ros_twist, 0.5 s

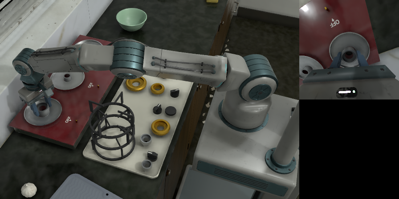R 743 164 90, 0 -1 -100, 32 95 -1, 47. Camera 100 828 1067, 22 -64 -74, -94 -34 1

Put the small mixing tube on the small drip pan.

twist: {linear: {x: -0.002, y: 0.002, z: 0.031}, angular: {x: 0.00, y: 0.00, z: 0.00}}
gripper: {position: 0.059}
